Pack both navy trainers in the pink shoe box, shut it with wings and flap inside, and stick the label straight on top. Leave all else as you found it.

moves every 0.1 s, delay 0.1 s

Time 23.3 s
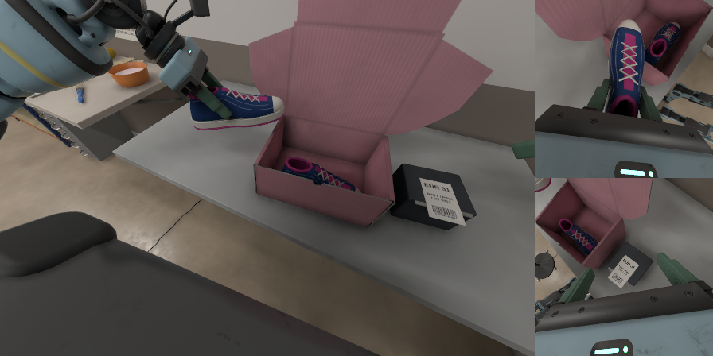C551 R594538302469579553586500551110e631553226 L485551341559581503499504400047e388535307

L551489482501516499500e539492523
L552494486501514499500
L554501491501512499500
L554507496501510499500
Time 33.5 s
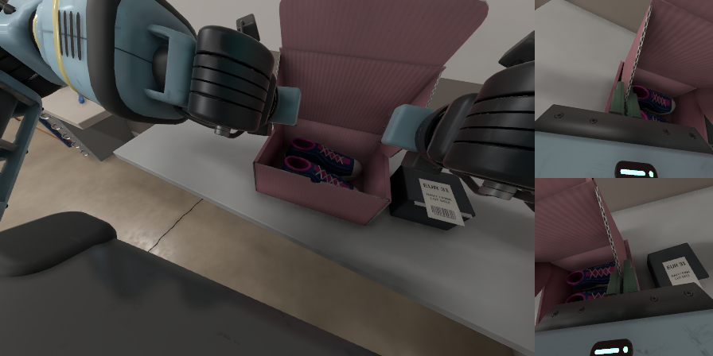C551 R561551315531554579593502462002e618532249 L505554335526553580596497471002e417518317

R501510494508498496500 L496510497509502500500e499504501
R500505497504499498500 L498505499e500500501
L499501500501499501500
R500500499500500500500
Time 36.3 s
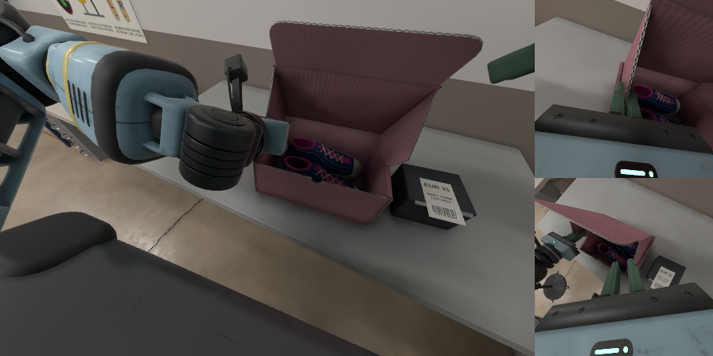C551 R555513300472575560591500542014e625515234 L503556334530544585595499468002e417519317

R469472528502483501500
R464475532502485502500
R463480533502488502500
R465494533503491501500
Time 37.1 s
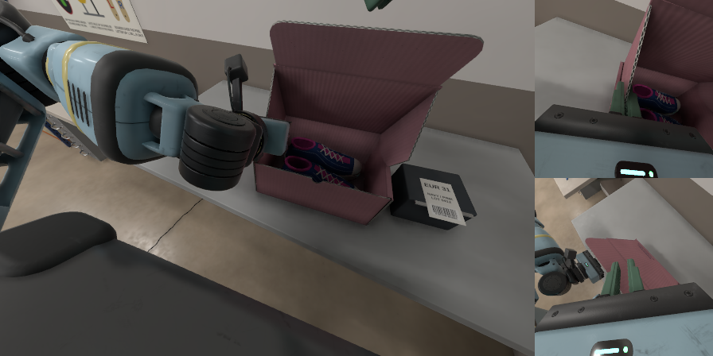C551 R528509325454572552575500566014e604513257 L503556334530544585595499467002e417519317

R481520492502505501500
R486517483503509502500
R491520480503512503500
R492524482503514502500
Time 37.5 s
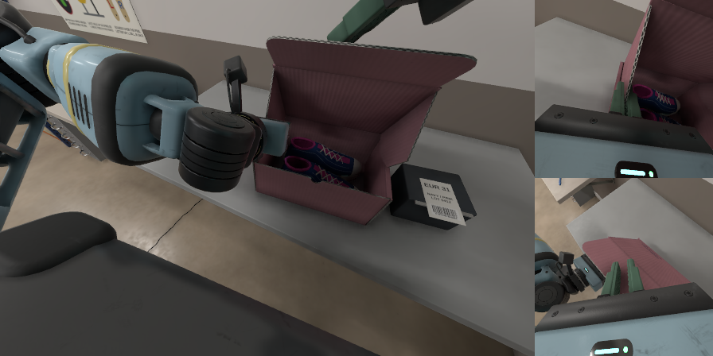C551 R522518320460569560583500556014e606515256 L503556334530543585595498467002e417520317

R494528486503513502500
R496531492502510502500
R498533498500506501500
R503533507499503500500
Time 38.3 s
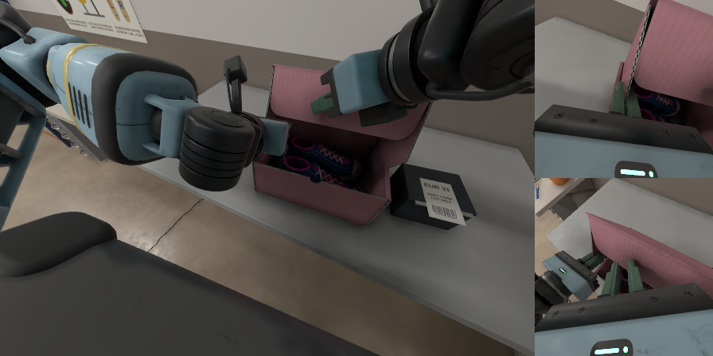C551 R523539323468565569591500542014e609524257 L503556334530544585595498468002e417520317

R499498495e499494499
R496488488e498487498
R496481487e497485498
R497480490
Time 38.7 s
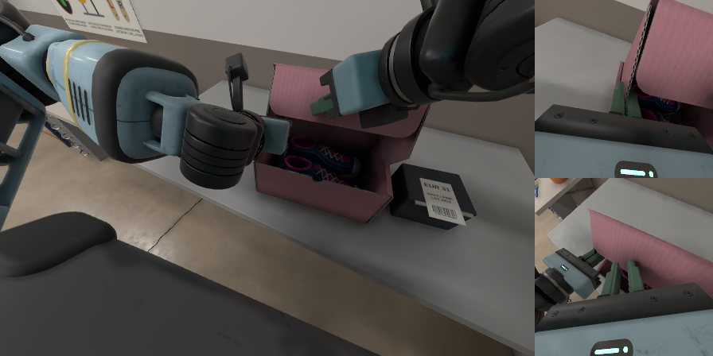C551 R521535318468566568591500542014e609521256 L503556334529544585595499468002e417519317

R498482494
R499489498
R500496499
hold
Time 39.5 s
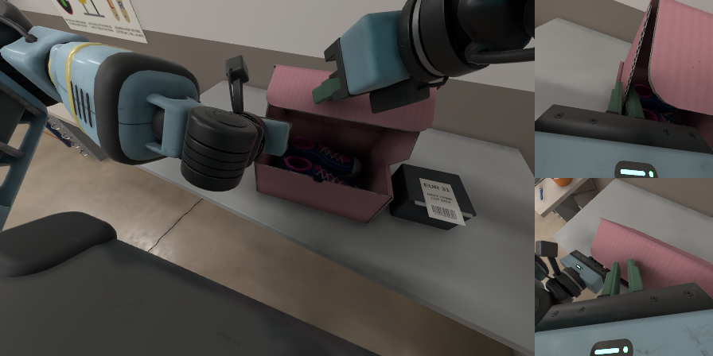C551 R521530316468566568591500542014e608518256 L503557334529544585595499468014e417519317

hold
L500499499499500500500
L497496492496500501500
L494491484493500502500
L491486476489501503500
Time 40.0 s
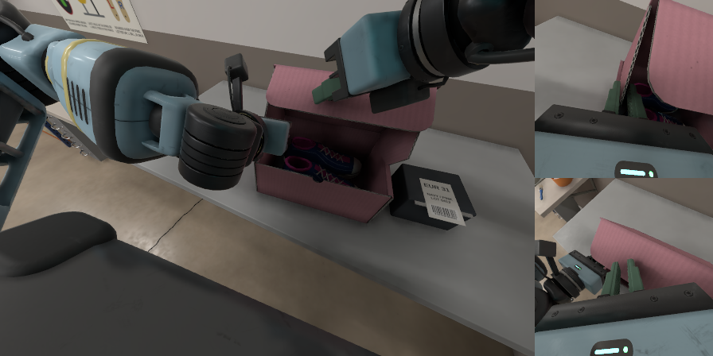C551 R521530316468566568591500542014e608518256 L502555332529547583595499468014e417518317

L489484472487501505500
L487487480488505505500
L487490493491511504500e466497487
L486494507495515503500
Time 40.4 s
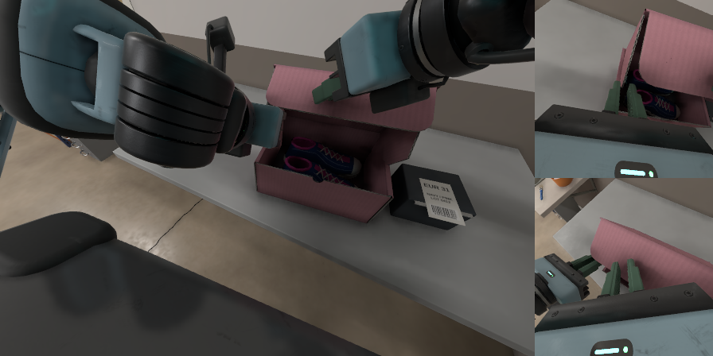C551 R521530316468566568591500542014e608518256 L497549323529563572593499463014e408513313

L487497515498518501500
L488499518499519501500
L488499519499519501500
L488499518499519501500
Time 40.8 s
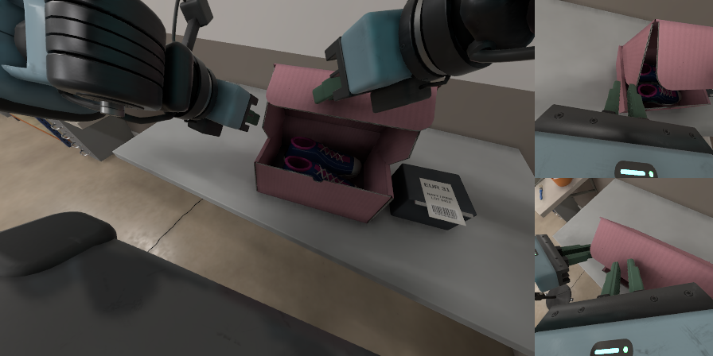C551 R521530316468566568591500542014e608518256 L492548329545566560580500440014e389522305

L488499518500518501500
L490499515500514500500
L493499510500510500500
L496500505500506500500
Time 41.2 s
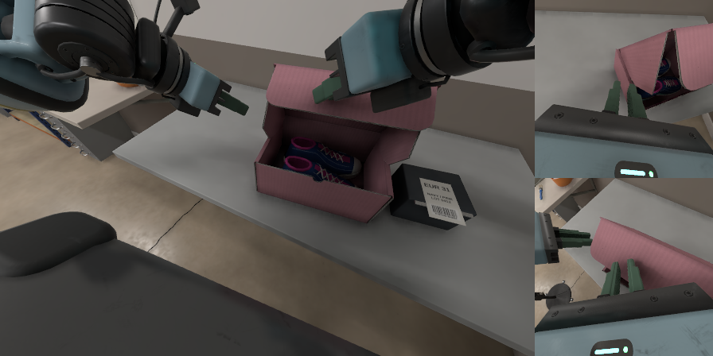C551 R521530316469566568591500542014e608518256 L487547335558567547563500423014e380527299

hold
hold
hold
L501499508497501499540e501496500
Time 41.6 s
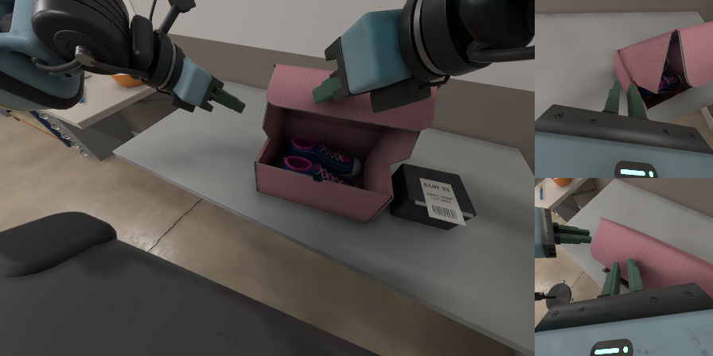C551 R521530316468566568591500542014e608518256 L486547336559567545561500420014e380528299

L501498517492502498540
L502496527487502497540
L502495535484503496540
L502495538483503495540
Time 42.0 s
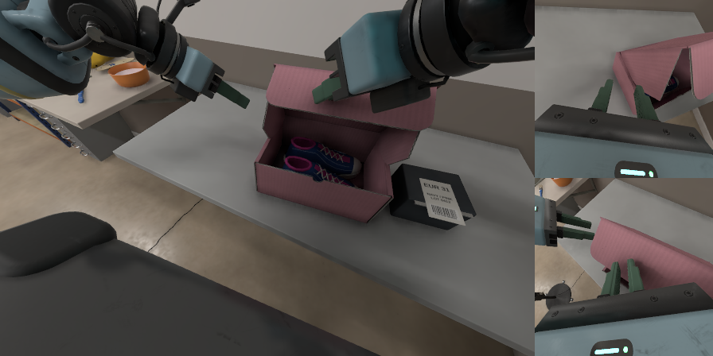C551 R521530316469566569591500542014e608518256 L487546345563570533558486420053e383527302

L503495537482503495540
L506497533482503495500
L509501529483503495500
L513507524483503495500
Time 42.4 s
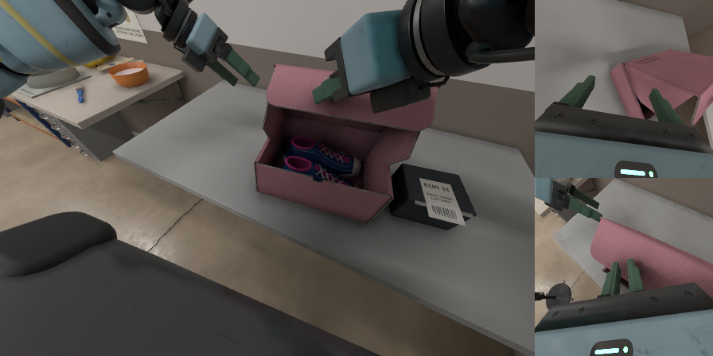C551 R521530316469566568591500542014e608518256 L489545360569572511552461424100e395528310

L516511518482503495500
L521516513482503495500
L525520508482503495500
L528523504482503495500
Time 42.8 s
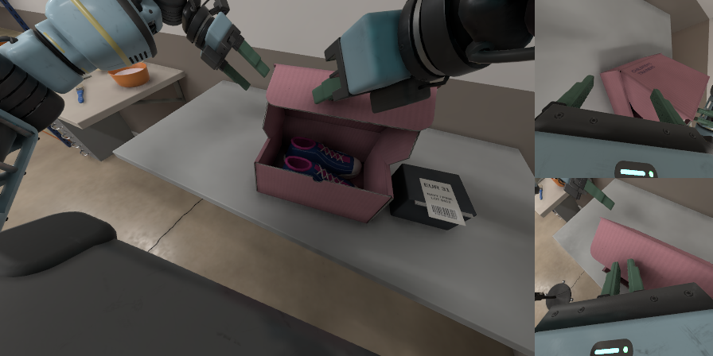C551 R521530316469566568591500542014e608518256 L497551367574566488545438436100e410533318

L530524501483503496500
L535523496485502496500
L539520492487502496500
L540514487492501498500e527506504
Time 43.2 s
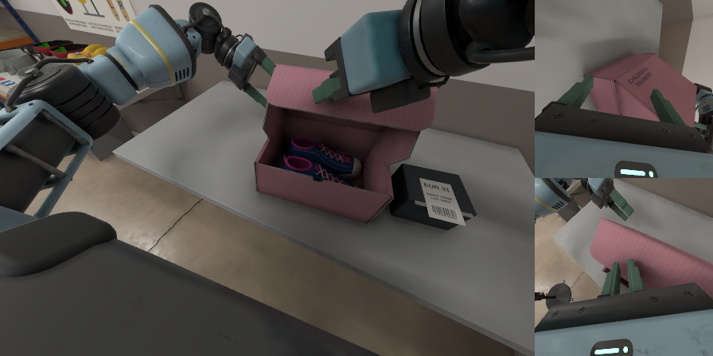C551 R521530316469566568591500542014e608518256 L513562366578554468537420454100e426540322

L539507483497500499500
L531503482
L521503485500500500500
R498504499501500500500 L510502491501501500500
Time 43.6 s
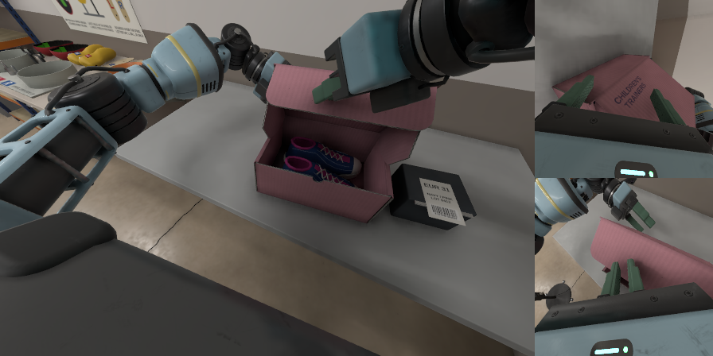C551 R521530316468566568591500542014e608518256 L526564359578553466536418456100e431541322

R496509497502499501500 L502501496503502499500
R495515494501501501500 L498500498504503498500
R496518493500504500500 L498500498505503498500
R497521494500505500500 L498501497507504497500
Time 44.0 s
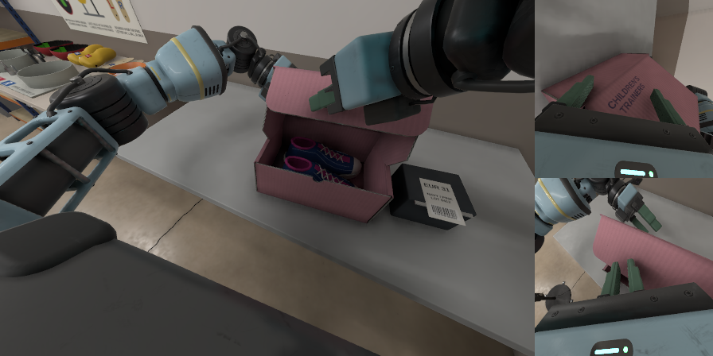C551 R519535314470564570592500540014e608520256 L527564357578553466533420450100e430541322

R497523495500505500500 L498501496508506496500
R498525495499505500500e497505504 L497501496509506496500
R498524496500505500500 L497501496509506496500
R499522497500505500500 L497501496509506496500
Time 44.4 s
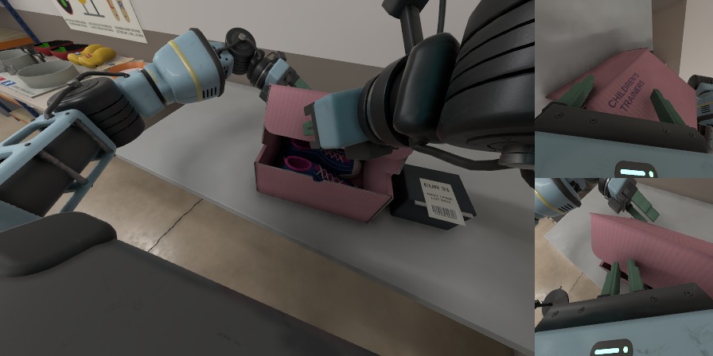C551 R518544312475564572594500533014e607523258 L526564356578553466525425439100e427543322

R500521498499505500500 L498502496509506497500
R501521500499505500500 L497502497508506497500
R501520501500505500500 L497502497508506496500
R501519500500504500500 L497502497508506496500
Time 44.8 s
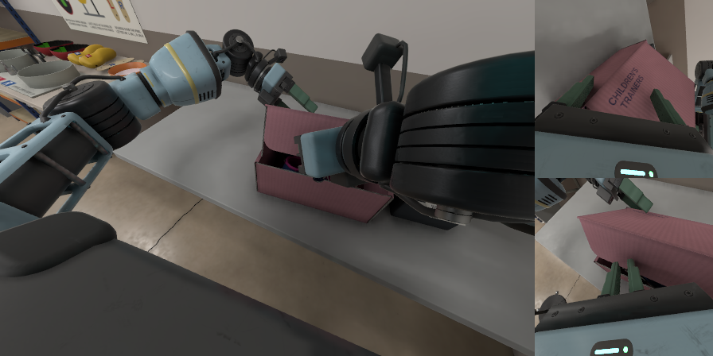C551 R518554311480564574597500526014e605527261 L525565354578553466513434426100e425544321

R500517499 L497502497508505497500
R500516499 L498502497507505497500
R500513499e499505501 L498502497506505497500
R500511499e498504501 L498502497506504498500
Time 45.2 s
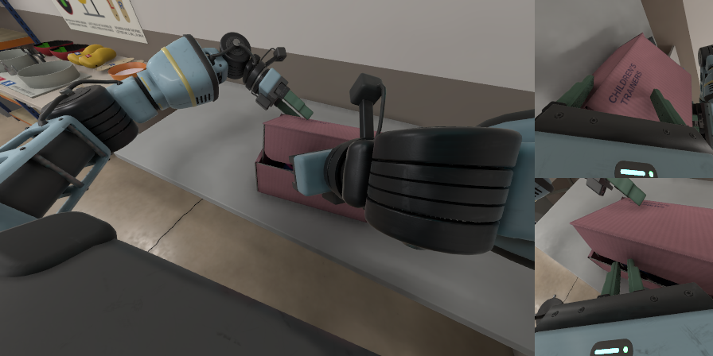C551 R518560310481564575597500524014e605531262 L524566353578553466505441419100e423546321

R500509499e498504501 L498502498505503498500
R500506500e498503501 L499501499502502499500
hold
hold
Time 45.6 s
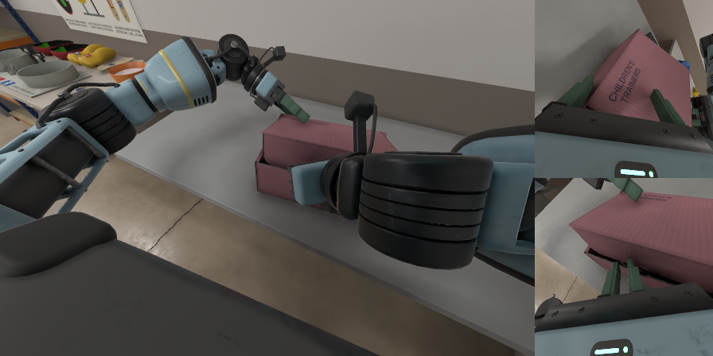C551 R517562309482564574597500524014e604531262 L523566352578553466500446416100e423546321

R501500501 L500500500500500500500
L500501500
L500504500
R501500500499501500500 L500507500
R504498491497501499500 L500510499
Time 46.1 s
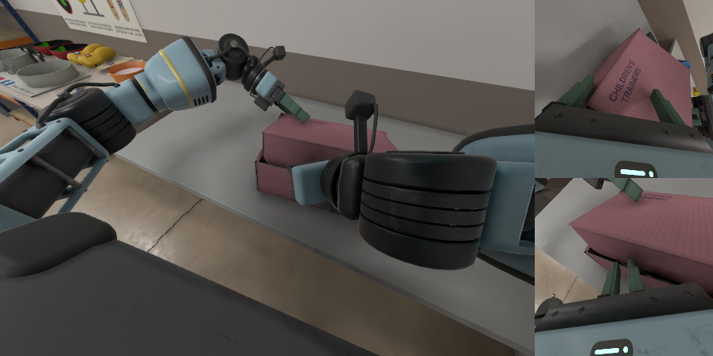C551 R517562309482565574597500524014e604531262 L524566352578553467500447415100e422547321

R508495482495500498500 L500511499
R516487478495498496500 L500514499
R524480478497495494500 L500514499
R532472486501491491500e529481468 L500515499
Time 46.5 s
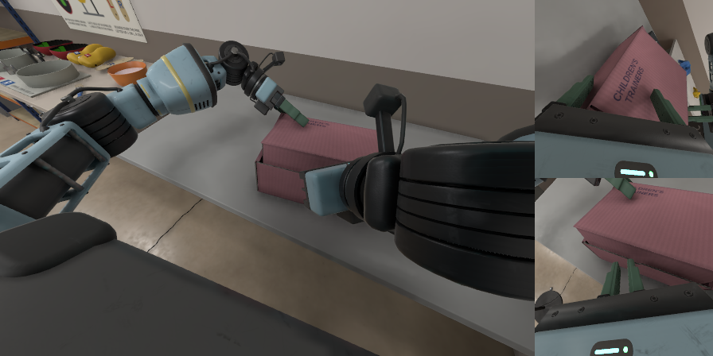C551 R526556300483570569596494529014e610526256 L524570352579552466500446416100e422549321

R538466493505488489500e535481458 L500514500
R541464497507487488500 L500513500
R541465498507487488500 L500511500
R541465498508487488500 L500508499
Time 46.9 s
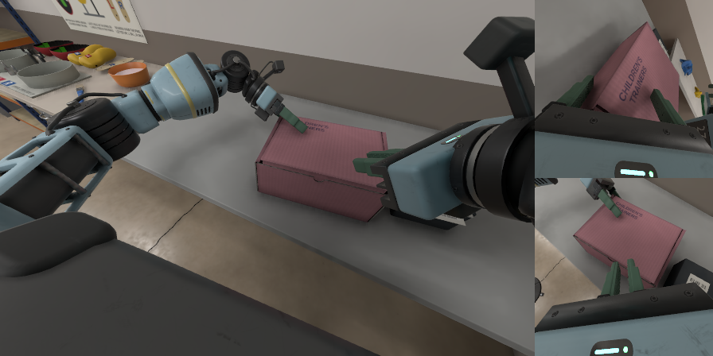C551 R541543298482566573587477543014e624521238 L524574352578552466500446416100e422550320

R541468496508487488500 L500504500
R539476495508487488500 L499494501
R539484494508487488500e518509452 L497481503
R537494491507487488500 L496465505
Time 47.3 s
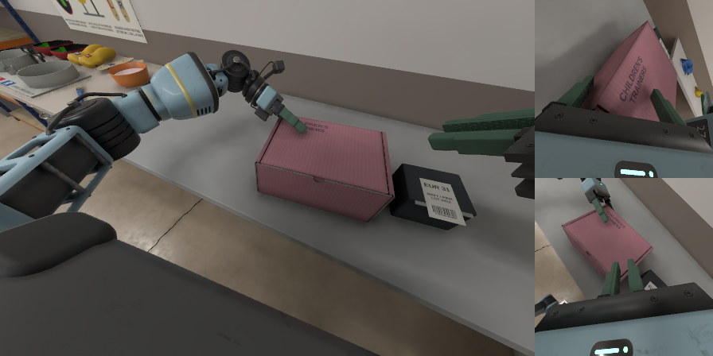C551 R561532295479560577570454555014e634524217 L523569353578553466500446416100e422549320

R536502488508487488500 L496459504502501501500
R535514487508486488500 L495465501509503502500
R534524486508486488500 L493473498515505503500
R531532484507487488500 L492482497517505504500
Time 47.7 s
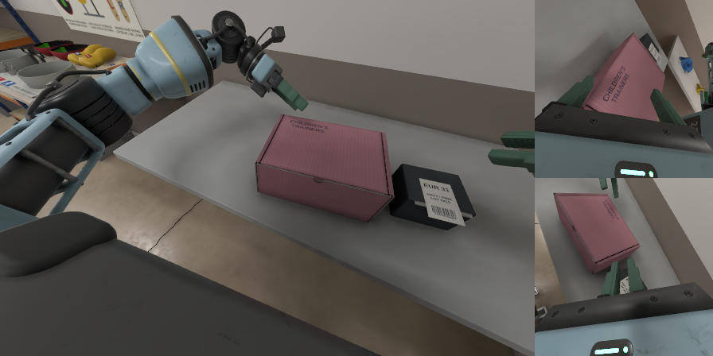C551 R576539290473555579548436560014e638533194 L520555353574560471497460409100e422540321

R530538482507488488500 L492487496518505504500
R529540482507488489500 L493491496518506504500
R528538483507488489500 L493493496517506504500e491485497
R523531486506490491500 L494493496517506504500
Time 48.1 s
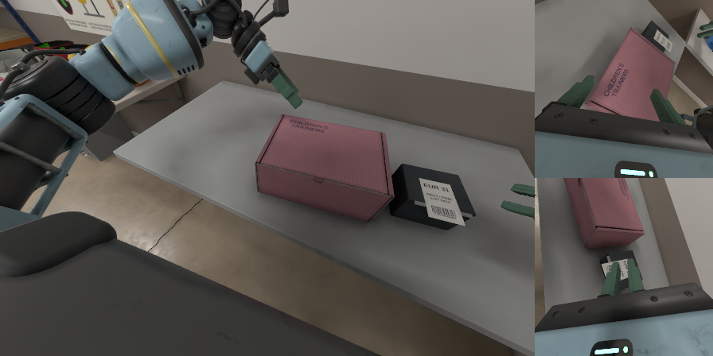C551 R588556282468551580526424559014e634538169 L517551352569571483491485402100e418533320

R516523490504493493500 L493493496517505504500
R508513495502496496500 L495494497514504504500
L496496498510503503500
R501500500 L498497499505502501500
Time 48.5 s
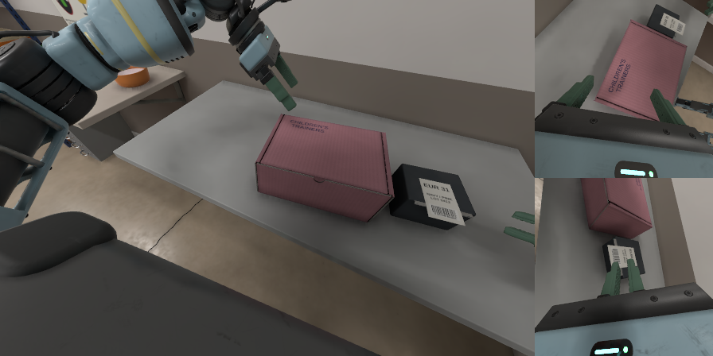C551 R591560280467550580520421558014e631538162 L515549350564576492485502401100e415529319

hold
R500500500
hold
R499502501500500500540 L500501500500500500460
R497510505500499500540 L500501500500500500460
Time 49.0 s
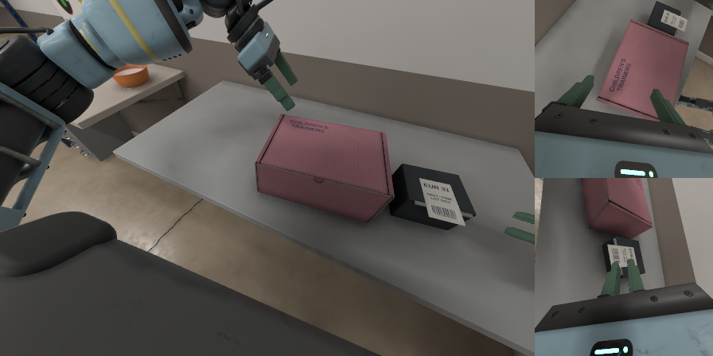C551 R591560280467551580520421558023e631538163 L515549350564576493485503401096e415529319

R494519510500499500534 L500500500500500500460
R491526517500499500500 L501500500500500500460
R489528521 L500500500500500500460
R491522520 L500500500500500500460
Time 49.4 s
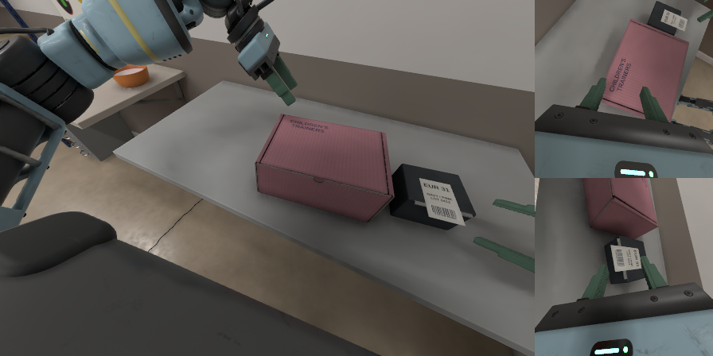C551 R588571287465551579519421559057e634540172 L515549350564576493485503401038e415529319

R493513516 L500500500500500500462
R496506509
hold
hold
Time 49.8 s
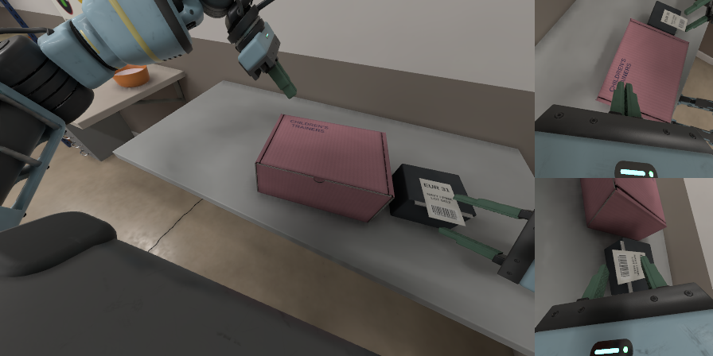C551 R586574292465551579519421559057e636542177 L515549350564576493485503401000e415529319

hold
hold
R500500500500500500460
R500500500500500500460
R500500500500500500460
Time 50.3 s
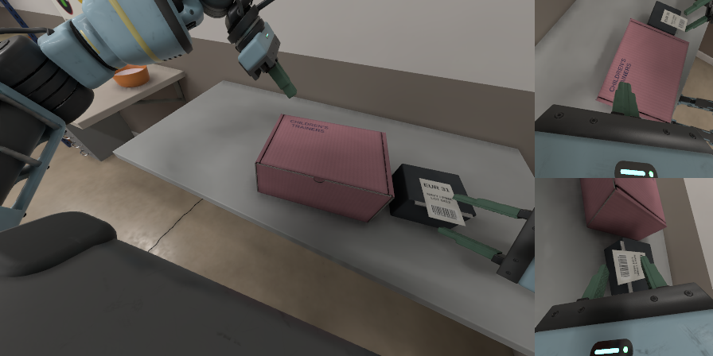C551 R586574292466551579519421559047e636542177 L515549350564576493485503401000e415529319

R500500500500500500461
hold
hold
hold
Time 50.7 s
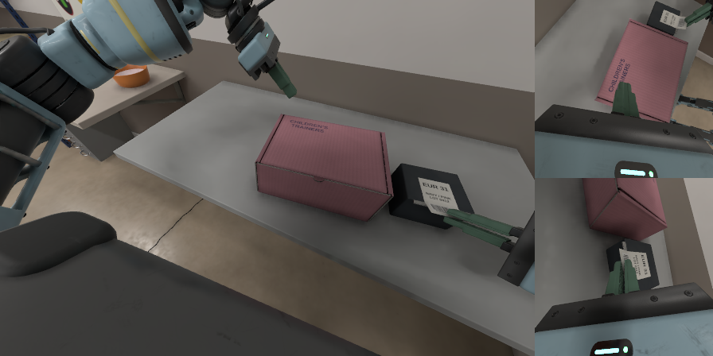C550 R586572292466549580518420557000e636541177 L515548350564576493485504401000e415529319

hold
R501506503
R502500505
R502493507
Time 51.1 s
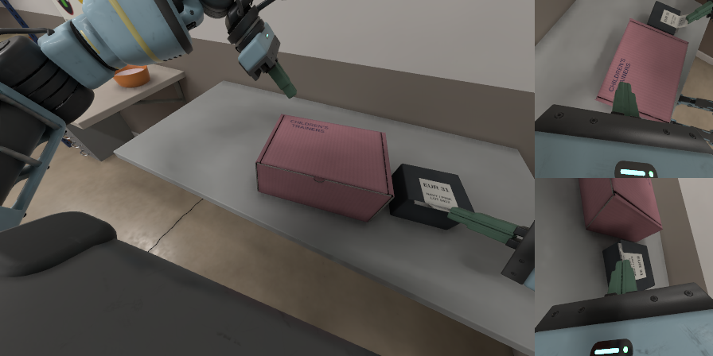C551 R586572291466549580519420557000e636541177 L515549350564576493485504401000e415529319

R502486508
R502480506
R502477506
R500473509
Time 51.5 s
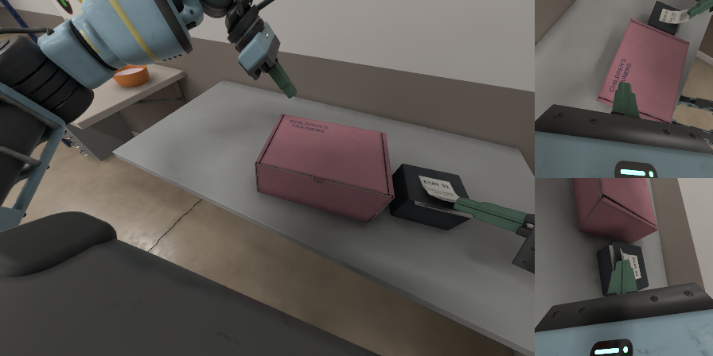C551 R587565294466551579519421559000e637541180 L515549350564576493485503401000e415529319

R495468510
R485466513e504492526
R472469518e504490538
R463473522e502489548
